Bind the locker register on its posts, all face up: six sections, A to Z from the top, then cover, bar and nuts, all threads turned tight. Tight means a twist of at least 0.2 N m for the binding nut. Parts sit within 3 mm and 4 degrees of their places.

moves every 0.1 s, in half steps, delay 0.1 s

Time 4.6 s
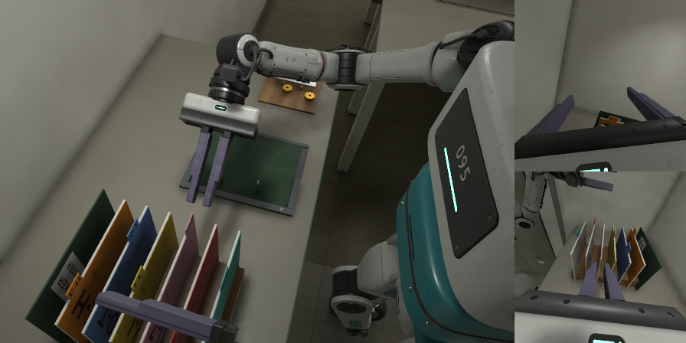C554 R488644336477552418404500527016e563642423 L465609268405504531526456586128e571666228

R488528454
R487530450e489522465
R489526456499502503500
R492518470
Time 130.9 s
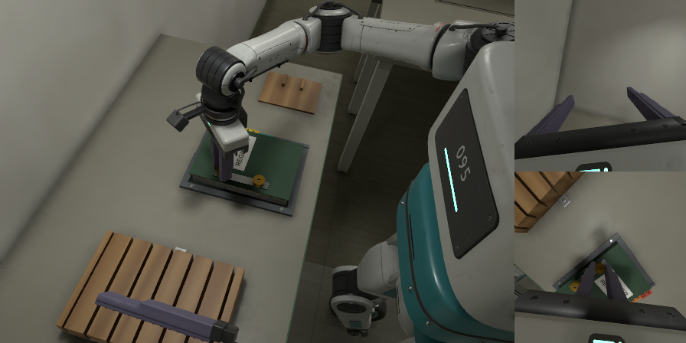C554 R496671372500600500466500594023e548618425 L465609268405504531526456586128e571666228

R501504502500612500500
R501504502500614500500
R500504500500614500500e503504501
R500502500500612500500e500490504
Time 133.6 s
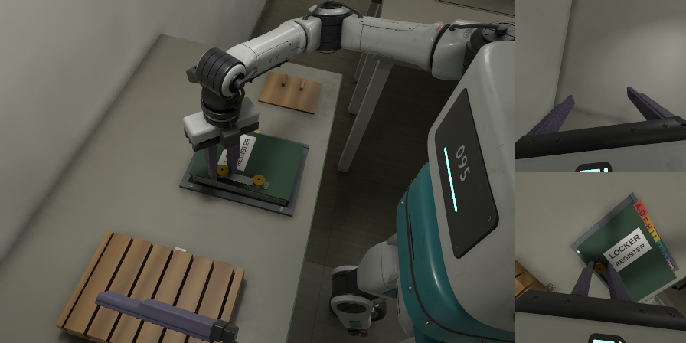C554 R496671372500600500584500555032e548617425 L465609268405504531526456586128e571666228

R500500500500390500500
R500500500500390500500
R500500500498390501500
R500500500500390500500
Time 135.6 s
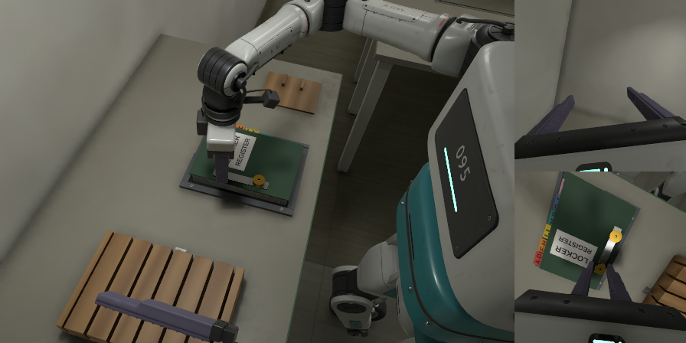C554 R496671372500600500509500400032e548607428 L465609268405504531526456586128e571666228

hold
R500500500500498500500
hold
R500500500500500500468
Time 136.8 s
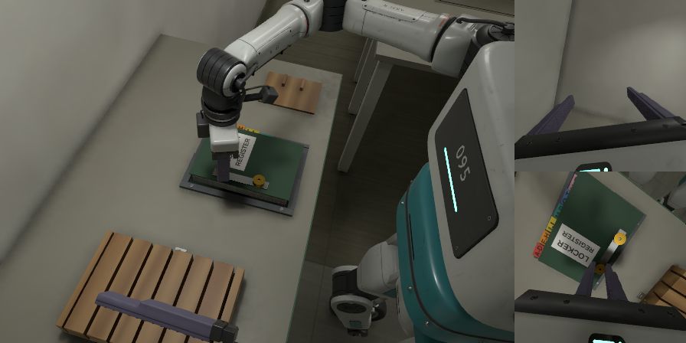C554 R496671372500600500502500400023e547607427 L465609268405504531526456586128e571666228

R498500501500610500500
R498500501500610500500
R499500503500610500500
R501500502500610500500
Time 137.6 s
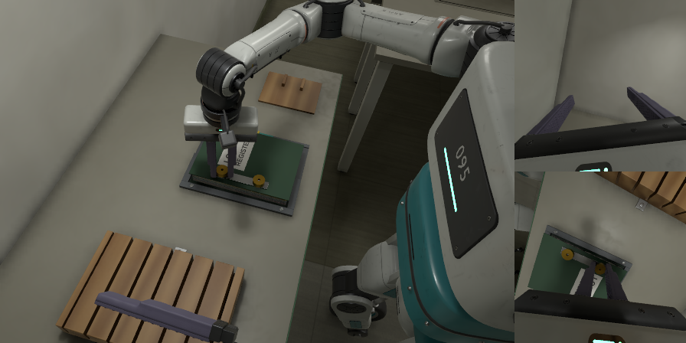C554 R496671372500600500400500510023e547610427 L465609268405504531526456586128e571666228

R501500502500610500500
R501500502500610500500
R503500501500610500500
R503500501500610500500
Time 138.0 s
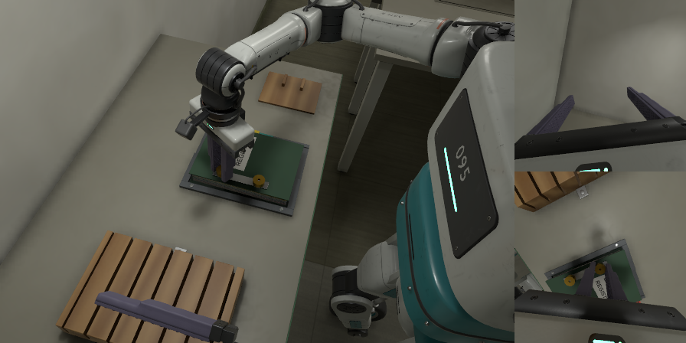C554 R496671372500600500441500581023e548613426 L465609268405504531526456586128e571666228

R503500501500610500500
R503500501500610500500
R503500501500608500500
R503500501500608500500
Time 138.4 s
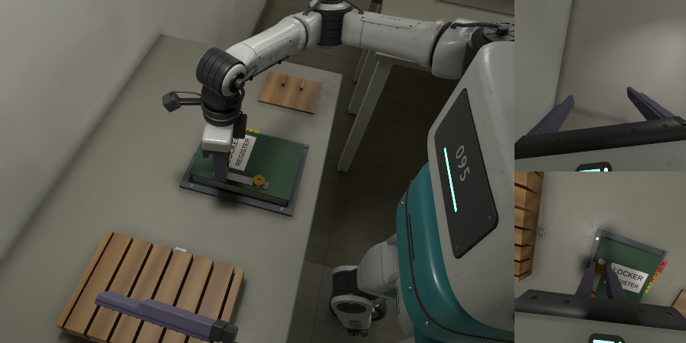C554 R496671372500600500522500597023e548615426 L465609268405504531526456586128e571666228

R503500501500610500500
R502500499500610500500
R502500499500610500500
R502498499500610500500e501506497
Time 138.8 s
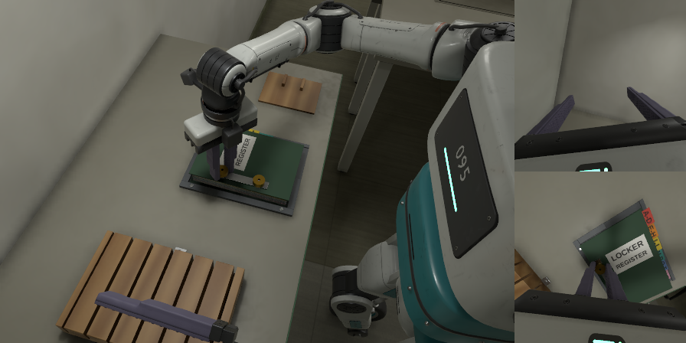C554 R496671372500600500587500548023e548618425 L465609268405504531526456586128e571666228

R502498499500610500500
R502498499500602500500
R502498499500562500500
R502498499500520500500
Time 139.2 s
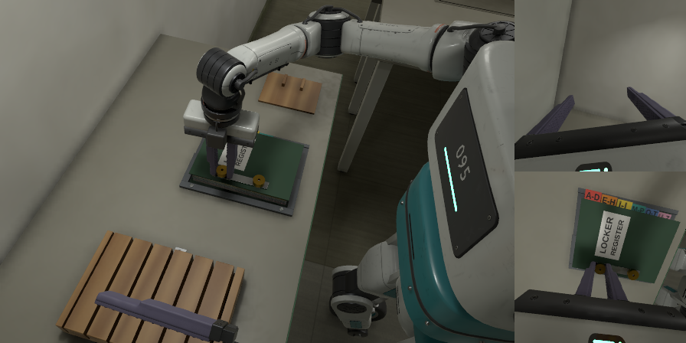C554 R496671372500600500595500469023e549620424 L465609268405504531526456586128e571666228

hold
hold
R499498498500500500510
R499498498500500500509
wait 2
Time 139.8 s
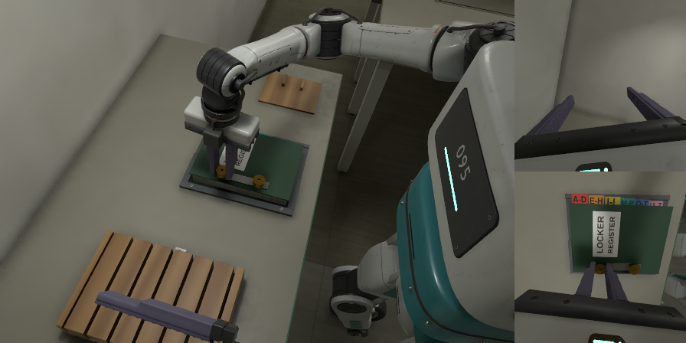C554 R496671372500600500592500460023e548620423 L465609268405504531526456586128e571666228

hold
hold
R501502502500476500500
R501502502500430500500
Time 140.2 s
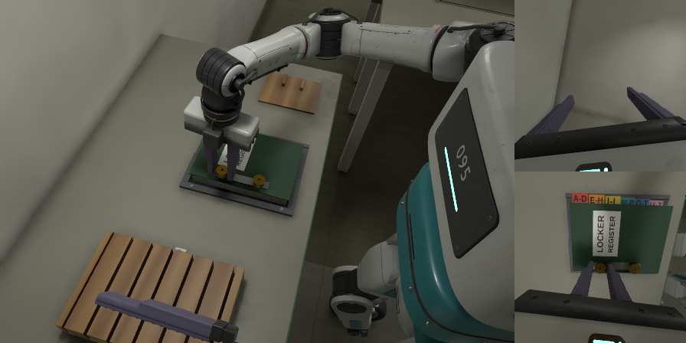C554 R496671372500600500593500463032e548620423 L465609268405504531526456586128e571666228

R501500502500400500500
R500500500500392500500
R500500500500390500500
R500500500500390500500
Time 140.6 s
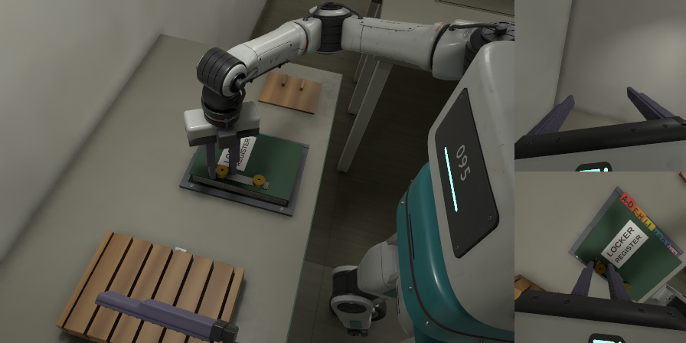C554 R496671372500600500593500536032e548618425 L465609268405504531526456586128e571666228

R500500500500390500500
R500500500500390500500
R500500500500390500500
R500500500500390500500
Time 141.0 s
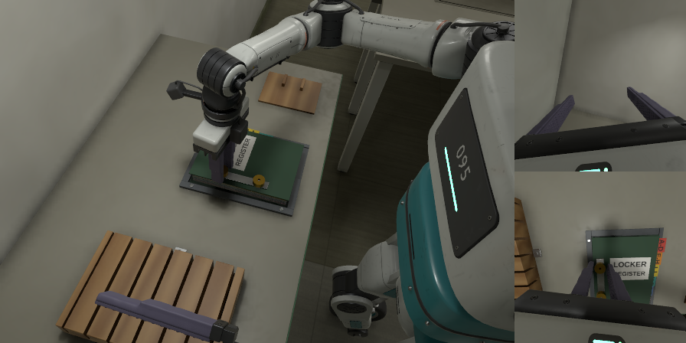C554 R496671372500600500535500594032e548615426 L465609268405504531526456586128e571666228

R500500500500390500500
R500500500500390500500
R500498500500392500500
R500500500500392500500
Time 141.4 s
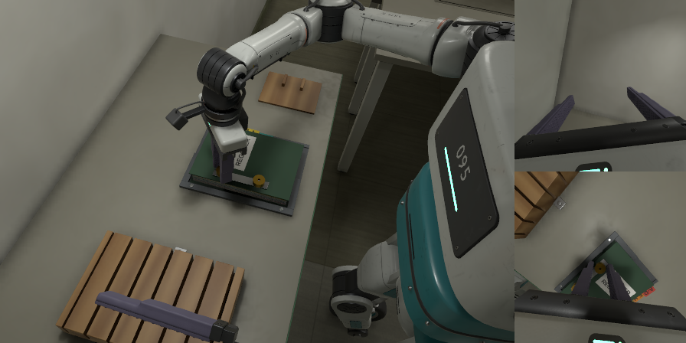C554 R496671372500600500453500588032e548612426 L465609268405504531526456586128e571666228

R500500500500390500500
R500500500500390500500
R500500500500390500500
R500500500500390500500
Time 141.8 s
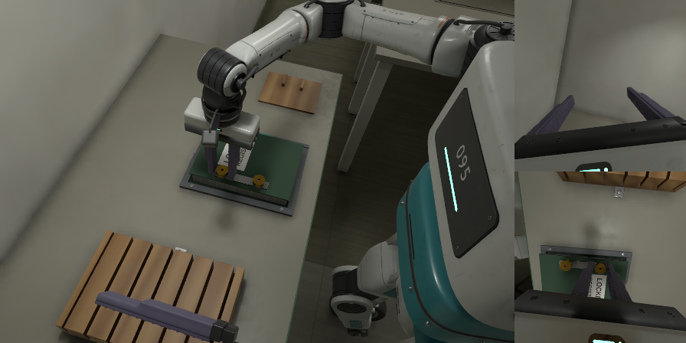C554 R496671372500600500403500524032e548610427 L465609268405504531526456586128e571666228

R500500500500390500500
R500500500500390500500
R500500500500390500500
R500500500502390499500
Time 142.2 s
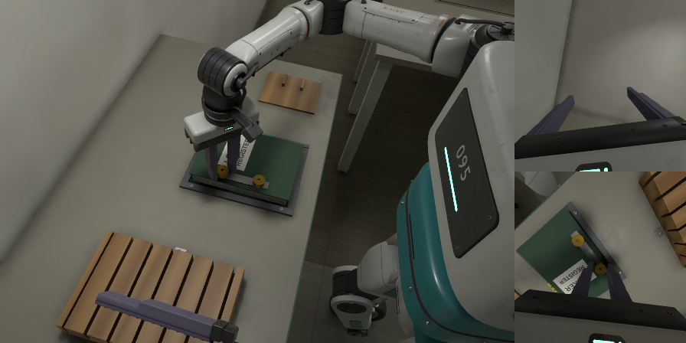C554 R496671372500600500418499443032e548609427 L465609268405504531526456586128e571666228

R500500500502392499500
R500500500500392500500
R500500500500390500500
R500500500500390500500
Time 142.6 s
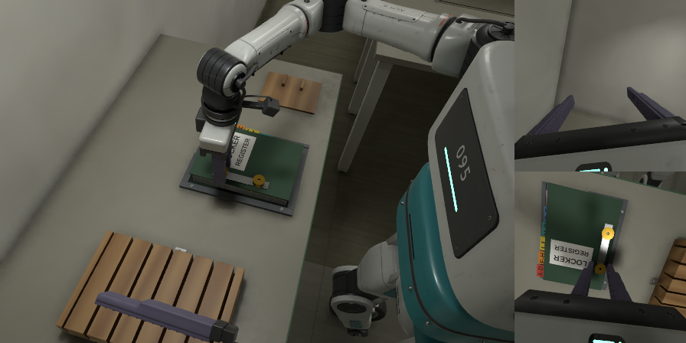C554 R496671372500600500488500401032e547607427 L465609268405504531526456586128e571666228

R500500500500416500500
R500500500500460500500
hold
hold
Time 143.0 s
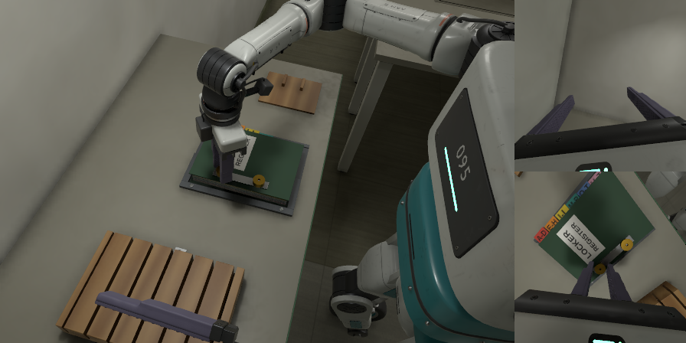C554 R496671372500600500537500407032e547606428 L465609268405504531526456586128e571666228

R500500500500500500468
hold
hold
hold
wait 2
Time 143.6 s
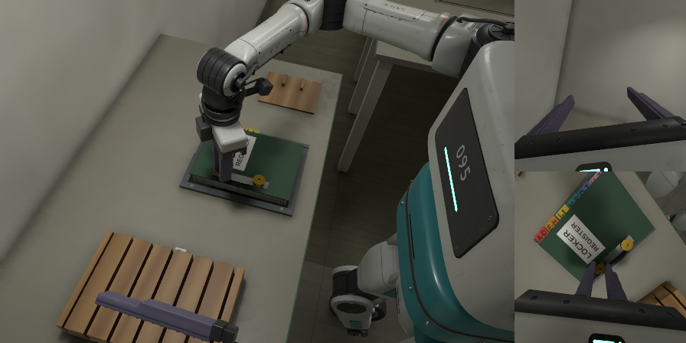C554 R496671372500600500537500407023e547606427 L465609268405504531526456586128e571666228

R500500500500508500500
R500500500500548500500
R500500500500590500500
R500500500500606500500
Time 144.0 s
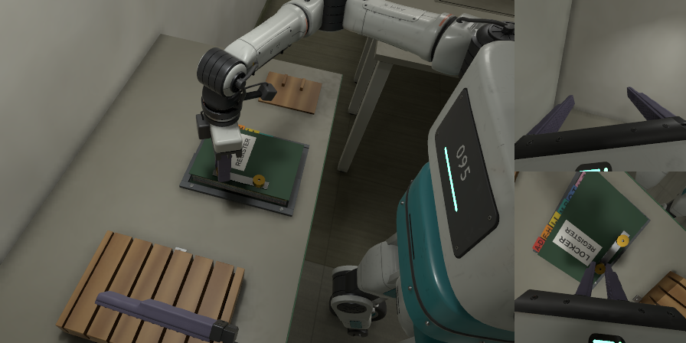C554 R496671372500600500512500401023e547606427 L465609268405504531526456586128e571666228

R500500500500608500500
R500500500500610500500
R500500500500610500500
R501500502500610500500
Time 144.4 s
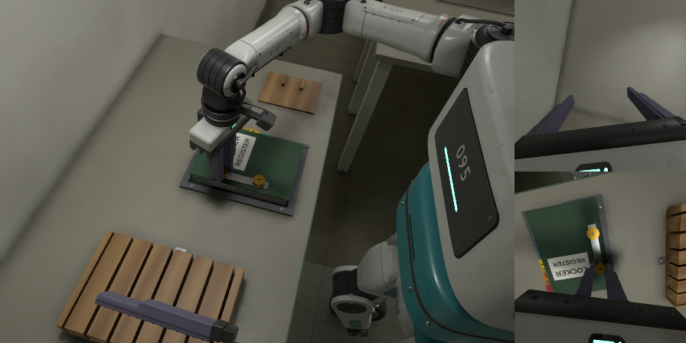C554 R496671372500600500434500425023e547608427 L465609268405504531526456586128e571666228

R501500502500610500500
R501500502500610500500
R501500502500610500500
R501500502500610500500
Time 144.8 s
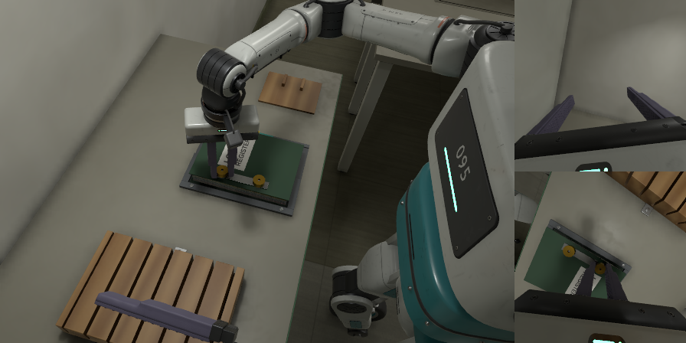C554 R496671372500600500400500499023e547610427 L465609268405504531526456586128e571666228

R501500502500610500500
R501500502500610500500
R501500502500610500500
R501500502500610500500
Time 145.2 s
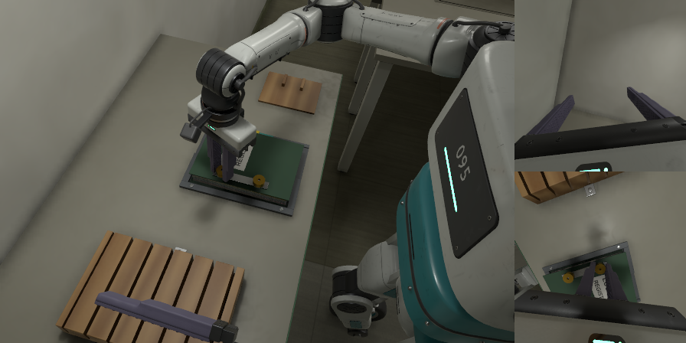C554 R496671372500600500433500574023e548612426 L465609268405504531526456586128e571666228

R503500501500610500500
R503500501500610500500
R503500501500610500500
R503500501500610500500
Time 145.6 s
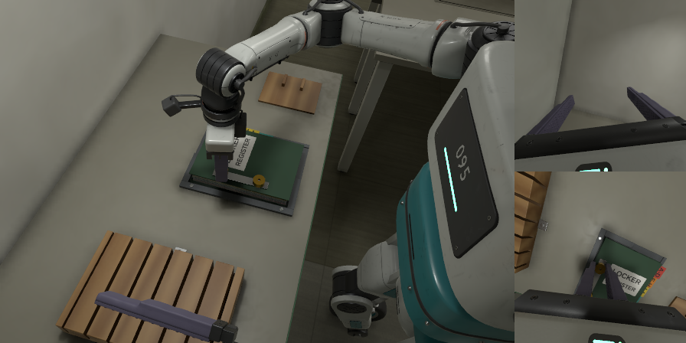C554 R496671372500600500512500599023e548614426 L465609268405504531526456586128e571666228

R503500501500610500500e500502500
R502500499500608500500
R502500499500608500500
R502500499500610500500
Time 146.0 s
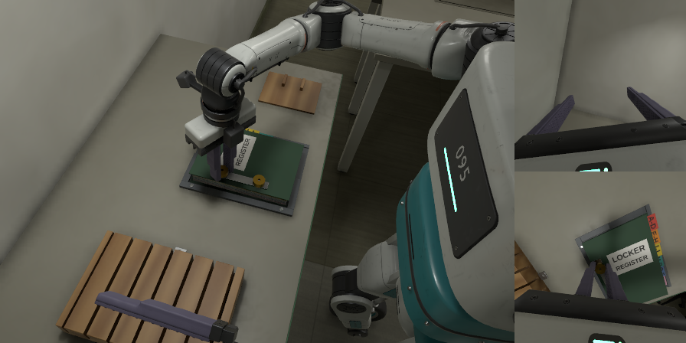C554 R496671372500600500582500558023e548616425 L465609268405504531526456586128e571666228

R502500499500610500500
R502500499500610500500
R502498499500602500500
R500498500500562500500
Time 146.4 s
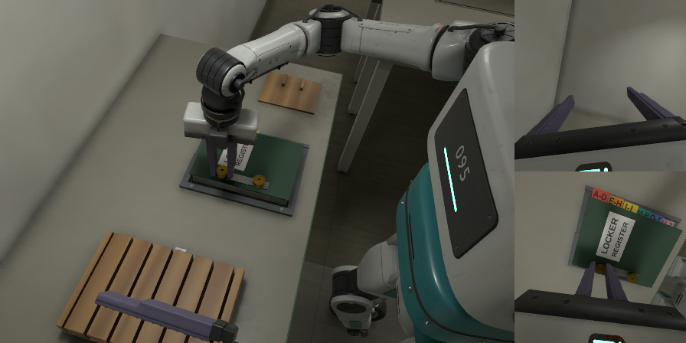C554 R496671372500600500597500478023e548619424 L465609268405504531526456586128e570666228

R500498500500522500500
hold
hold
R500498500500500500510
R500498500500500500509
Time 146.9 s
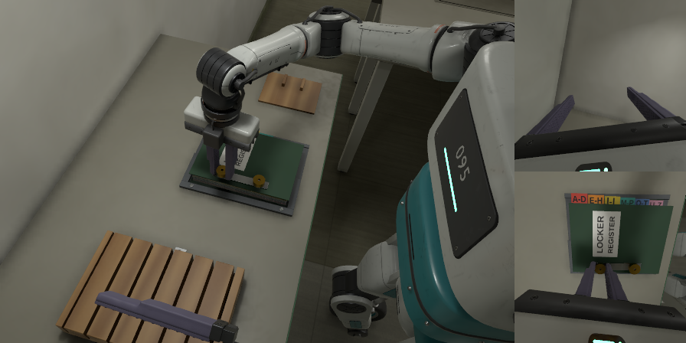C554 R496671372500600500592500460023e548620424 L465609268405504531526456586128e570666228

hold
hold
R500502500500492500500
R500502500500452500500
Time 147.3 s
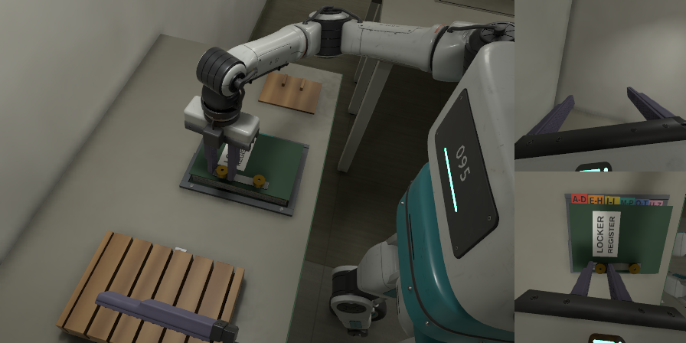C554 R496671372500600500591500460033e548620424 L465609268405504531526456586128e570666228

R500500500500410500500
R500500500500394500500
R500500500500392500500
R500500500500390500500
